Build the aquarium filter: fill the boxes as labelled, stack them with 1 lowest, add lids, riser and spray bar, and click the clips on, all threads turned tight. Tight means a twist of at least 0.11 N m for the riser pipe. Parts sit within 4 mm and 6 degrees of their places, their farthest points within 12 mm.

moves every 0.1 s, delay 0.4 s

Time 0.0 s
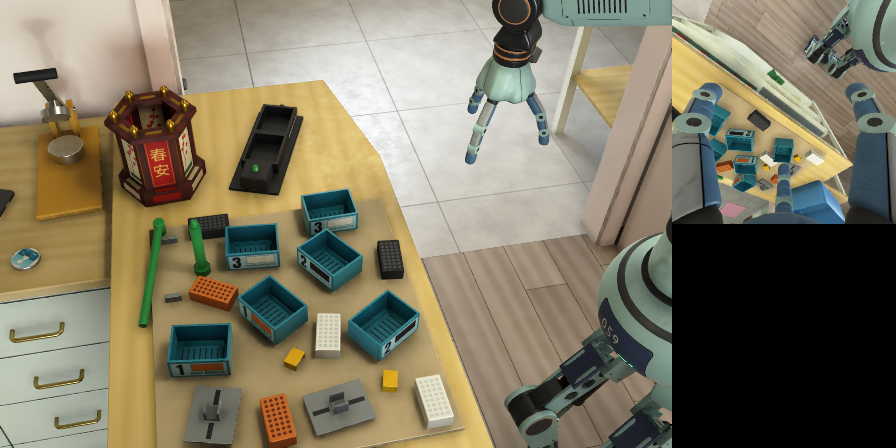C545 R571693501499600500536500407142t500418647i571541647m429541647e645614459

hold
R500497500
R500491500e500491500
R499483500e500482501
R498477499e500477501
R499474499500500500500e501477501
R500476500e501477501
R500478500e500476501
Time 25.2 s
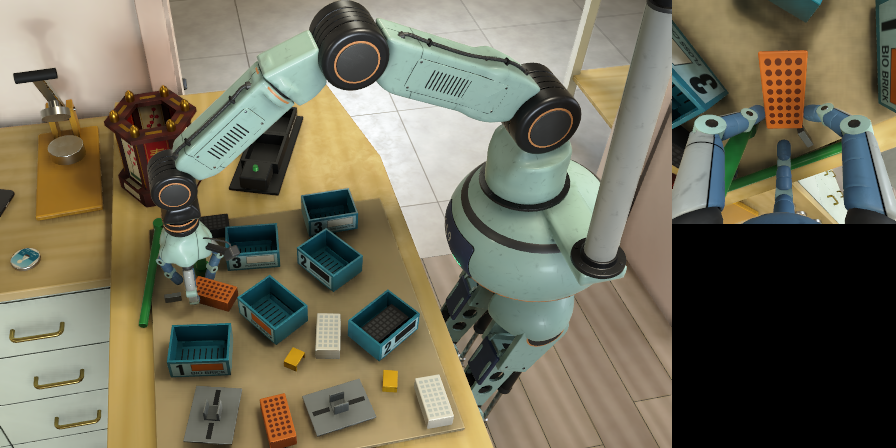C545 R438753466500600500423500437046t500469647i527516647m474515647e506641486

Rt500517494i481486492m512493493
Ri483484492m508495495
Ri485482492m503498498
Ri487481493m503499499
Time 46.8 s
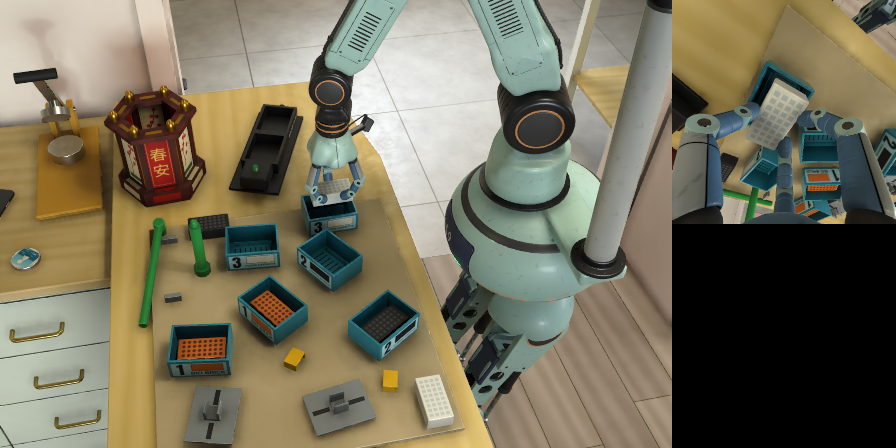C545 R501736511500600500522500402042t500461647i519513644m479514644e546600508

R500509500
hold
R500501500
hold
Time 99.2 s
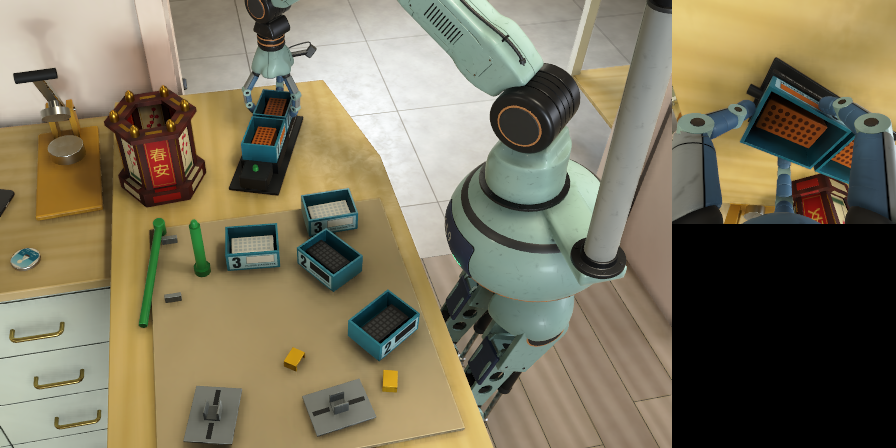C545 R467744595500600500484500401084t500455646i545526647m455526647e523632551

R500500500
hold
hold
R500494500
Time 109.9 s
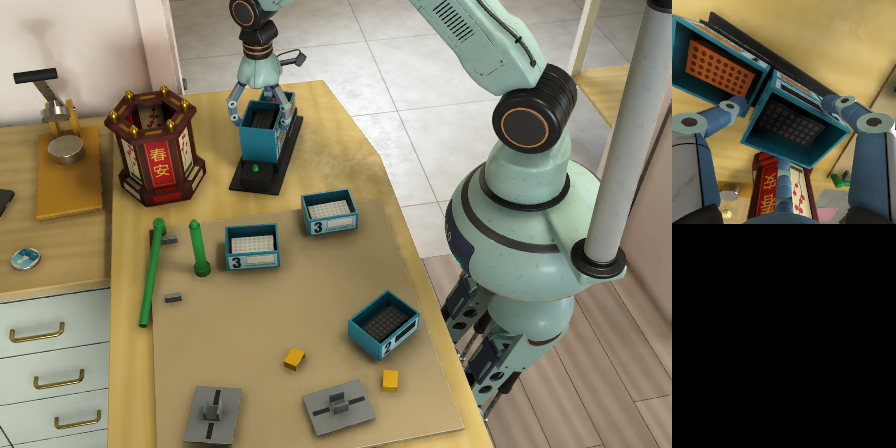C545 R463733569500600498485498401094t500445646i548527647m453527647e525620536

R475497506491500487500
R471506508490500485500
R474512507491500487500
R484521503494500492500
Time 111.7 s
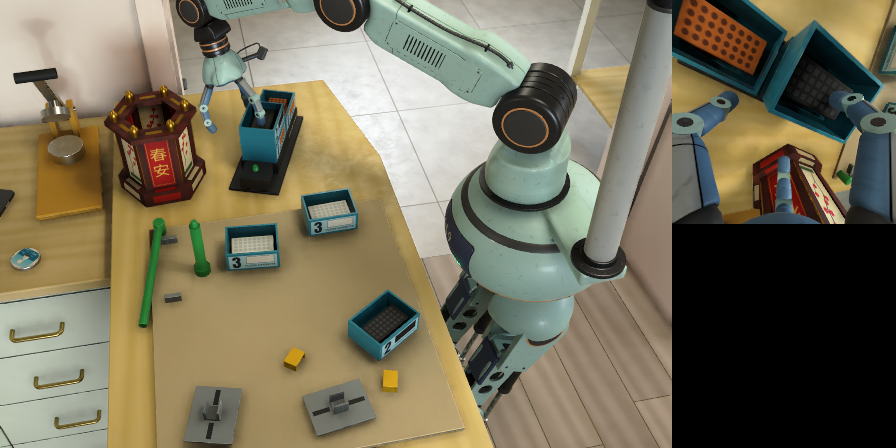C545 R450737572524595481483485403112t500436647i555532647m445532647e508652546

R499501496i500501500
hold
R500501499
hold
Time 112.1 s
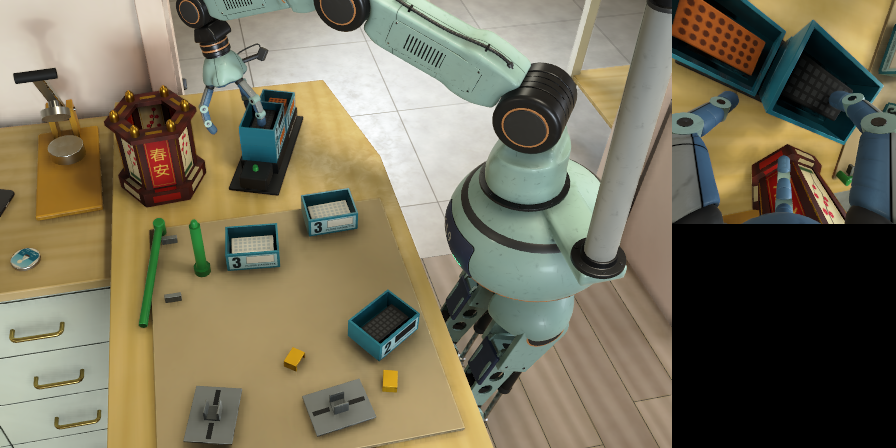C545 R450737571524595481483485403112t500436647i556532647m445532647e508652546

hold
R500500500
R500499500i499500500
R500497500
R500496500
R500496500
hold
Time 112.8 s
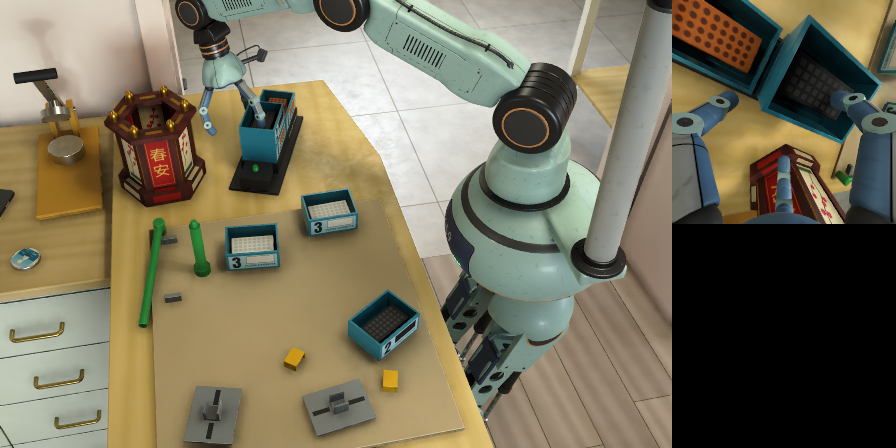C545 R450737570525595481483484403112t500436647i556532647m445532647e508652545

hold
hold
hold
R500493500
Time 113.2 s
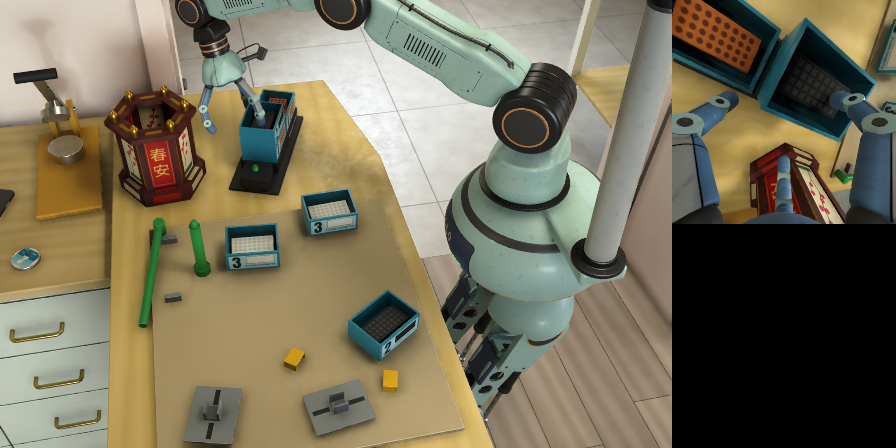C545 R450736570524595481483485403112t500436647i555532647m445532647e508651545

R500485500
R500473500
R501462498
R506453491501501501500
R512452481501502501500t500505500i496497500m504498500
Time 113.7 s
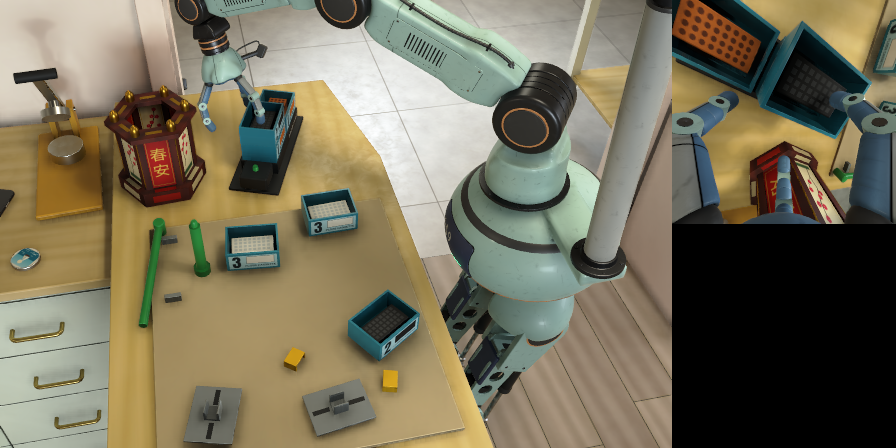C545 R450734570524595481483485403112t500436647i555532647m445532647e508650545

R520464467502504501500
R527481456503506501500i496497500m504498500
R531497449504507501500t500502500i496498500m504498500
R532507447504508501500
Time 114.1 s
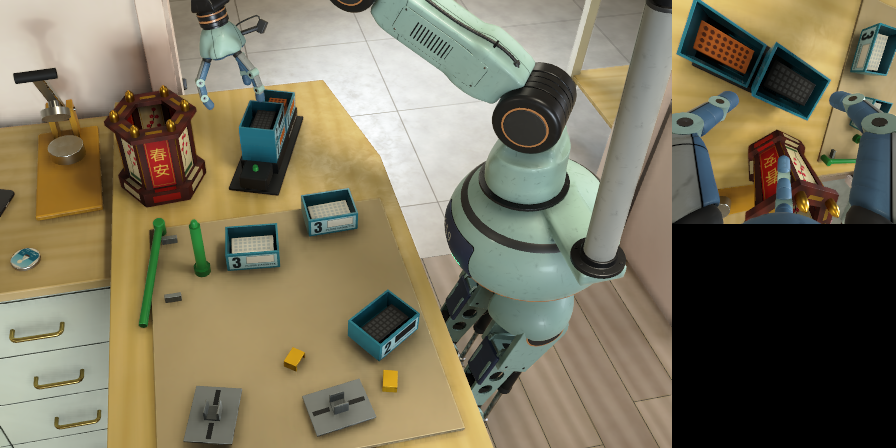C545 R451716567523596482482485403112t500436647i555532647m445532647e512641542

R532512447503508501500t500502500
R533514447503507501500t500503500
R534514446503507501500t500502500i495497500m505497500
R533513446503508502500t500502500i499500500m501499500
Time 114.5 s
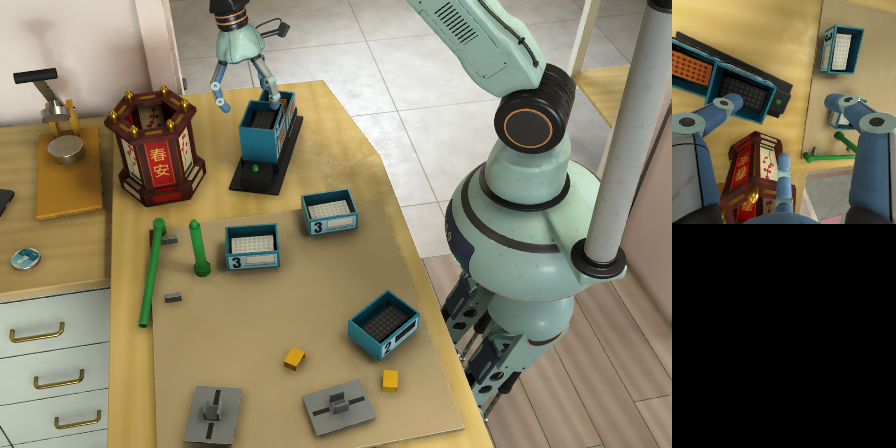C545 R463710548519597485474490404101t500441647i550529646m449529647e524619530

R533513446503508502500t500504500i493496500m507496500
R533514447503508502500t500501500i502501500m498501500
R533514445503508502500i502501500m498501500
R533514445503508502500t500498500
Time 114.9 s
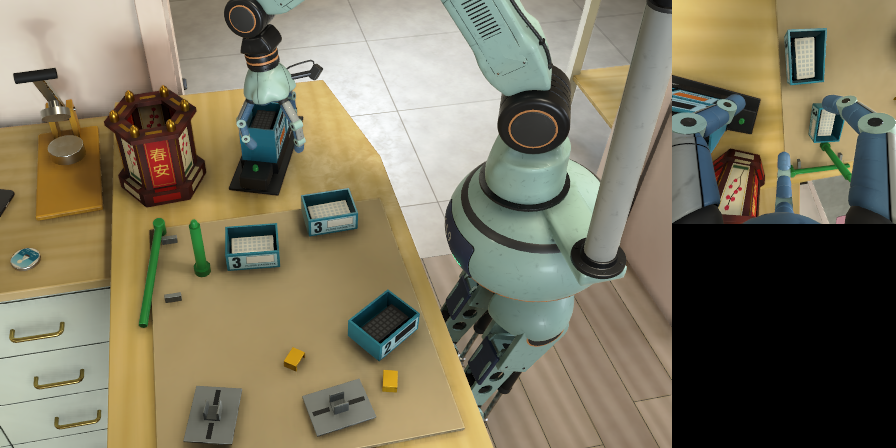C545 R478716524515598488463494407095t500443647i547527646m453527647e536606517

R533514446502507502500t500499500
R533513446502507502500
R533513446502508502500
R533514445502508502500
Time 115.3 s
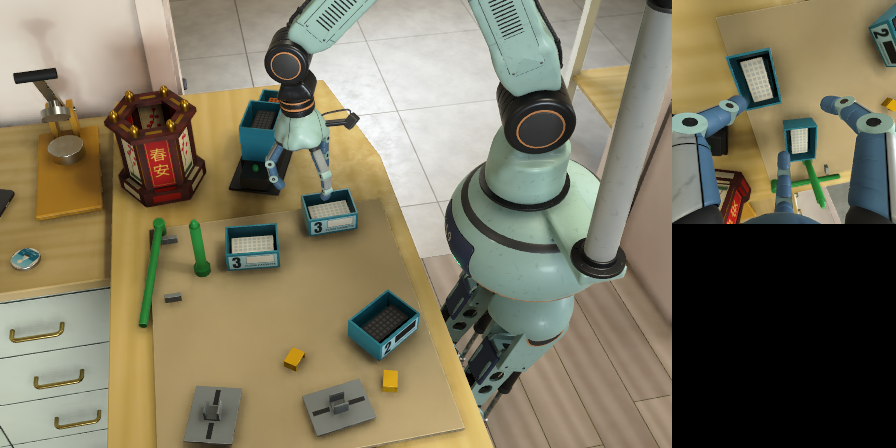C545 R492722500510599492451498413094t500445647i547527647m453527647e546600507

R530513449502507502500
R527512455502507502500
R524511460501506502500
R522511462501505502500
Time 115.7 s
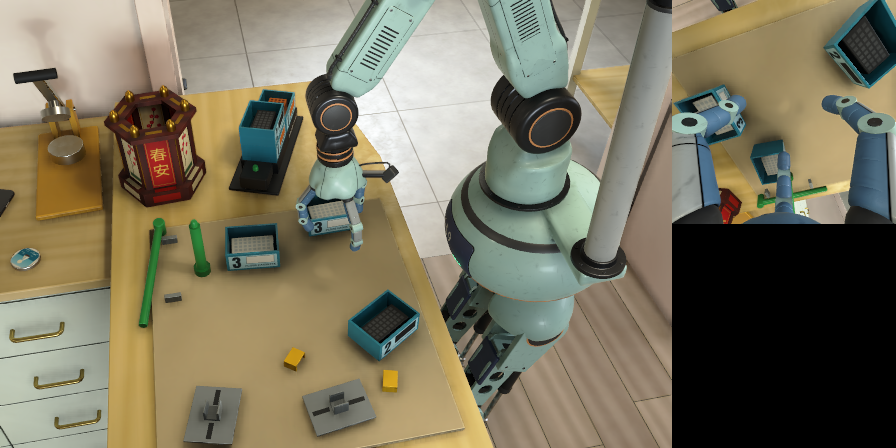C545 R507729476505600496441500419095t500444647i548528647m452528647e552597498

R521512464501505501500
R518512468500505501500
R512512478500503501500
R507510488
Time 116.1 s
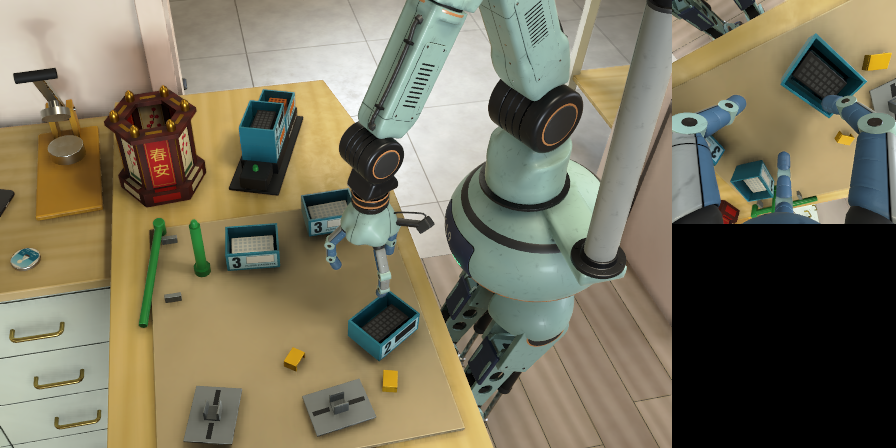C545 R518734457502600499434500425095t500444647i548528647m452528647e554598488

R503506495
hold
R500500500500501500500
hold
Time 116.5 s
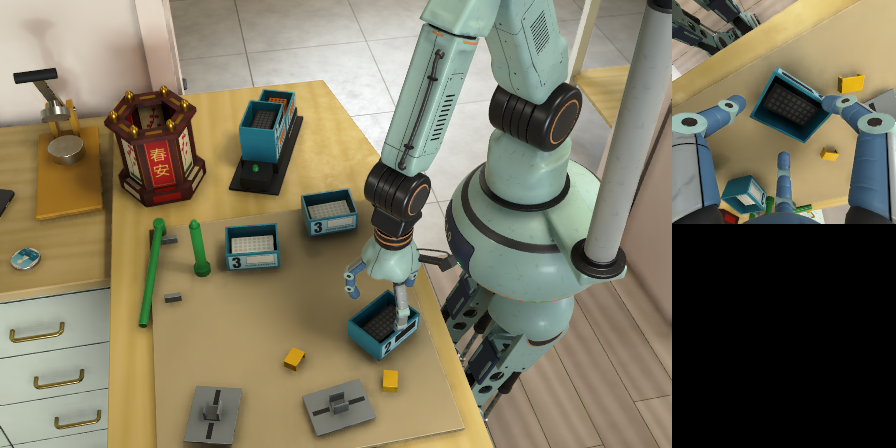C545 R525739445500600500430500429095t500444647i548528647m452528647e554601479

hold
R499505500
R498511500500501500500
R498516500
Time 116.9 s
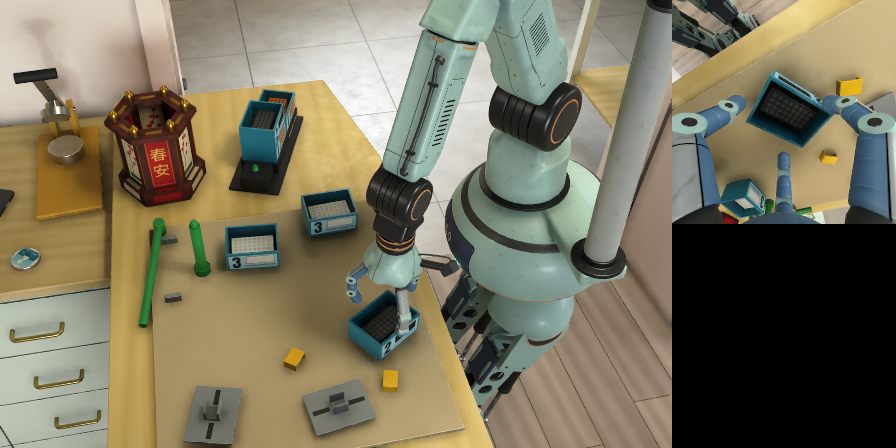C545 R526740445500600500429500430095t500444647i548528647m452528647e553602477

R499519500
R500516501
R500511500
R501505500
